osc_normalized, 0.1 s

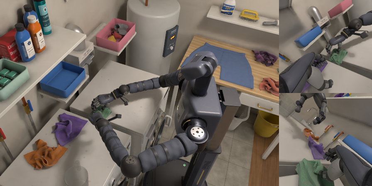R 624 -176 912, 52 22 -82, 67 49 56, 40, tips 14 19 125, 21 74 126, 4 75 125, -13 75 122, -28 77 110. L 572 -5 993, 0 -25 -97, -58 79 -21, 56, tips 15 -11 124, 21 -82 125, 4 -82 125, -13 -82 122, -28 -85 109. Base. Camera 344 933 2224, 1 -70 -71, -100 -7 6

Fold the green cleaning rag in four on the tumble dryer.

[-0.018, -0.018, -0.025, 0.000, 0.000, 0.000, 0.15, 0.000, 0.000, 0.000, 0.000, 0.000, 0.000, 0.000, 0.000, 0.000, 0.000, 0.000, 0.000, 0.000, 0.000, 0.000, 0.000, 0.000, 0.000, 0.000, 0.000, 0.000, -0.16, 0.000, 0.000, 0.000, 0.000, 0.000, 0.000, 0.000, 0.000, 0.000, 0.000, 0.000, 0.000, 0.000, 0.000, 0.000, 0.000, 0.000, 0.000]
